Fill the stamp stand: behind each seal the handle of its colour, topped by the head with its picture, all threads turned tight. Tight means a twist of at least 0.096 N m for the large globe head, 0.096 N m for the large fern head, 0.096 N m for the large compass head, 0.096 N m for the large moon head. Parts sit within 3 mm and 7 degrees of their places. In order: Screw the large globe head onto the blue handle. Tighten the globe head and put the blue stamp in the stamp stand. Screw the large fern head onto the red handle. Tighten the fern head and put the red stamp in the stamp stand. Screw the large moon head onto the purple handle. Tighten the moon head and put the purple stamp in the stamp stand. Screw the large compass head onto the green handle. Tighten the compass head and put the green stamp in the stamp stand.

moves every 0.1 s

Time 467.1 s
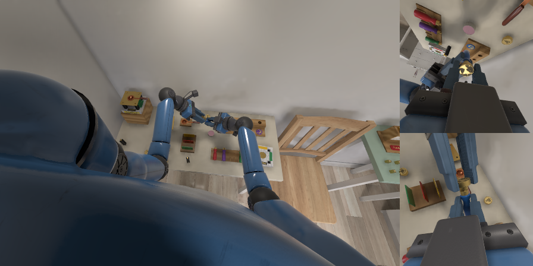C562 R510687368434560546537473589019e551642262 L504680368570571493502507600029e457648293

L500500500541542496500
L500500499541542497500
L500500499542542497500
L501500499542542496500
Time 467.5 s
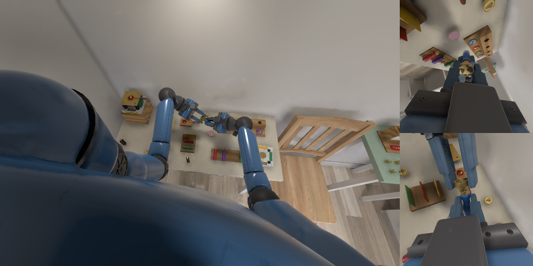C562 R510687368434560546537473589019e551642262 L504680368570571494557449565029e457648293

L501500500541542496500
L500500500541542497500
L500500500541542497500
L500500499541542497500
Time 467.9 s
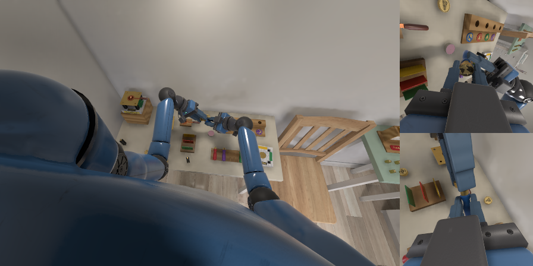C562 R510687368434560546537473589019e551642262 L504680368570571493569430481029e457648293

L500500499542542497500
L501500499542542497500
L501500500541542497500
L501500500541542497500
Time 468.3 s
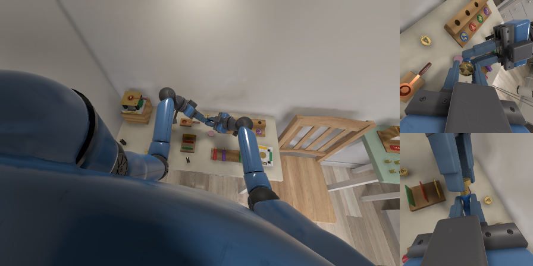C562 R510687368434560546537473589019e551643262 L505680368570571493528463412029e457648293

L500500500542542496500
L500500500542542496500
L500500499541542496500
L501500499541541496500
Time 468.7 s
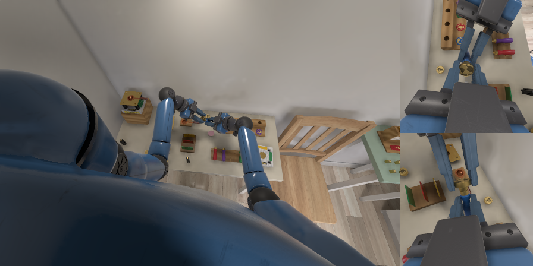C562 R510687368435560546537473589019e551642262 L505680368570571493466524409029e457648293

L501500499542541496500
L501500500539539497500
L501500500524524498500
L500500499508509499500
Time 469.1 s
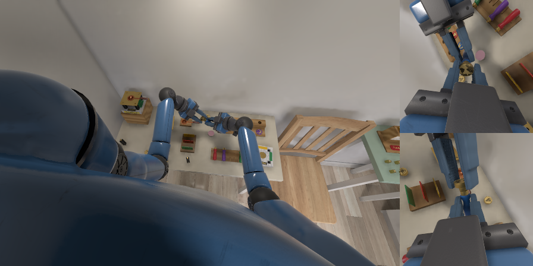C562 R510687368435560546537473589019e551643262 L505680368570571493436559451029e457648293

hold
L500500499500500500500
L501500499500500500510
L501500499500500500508
hold
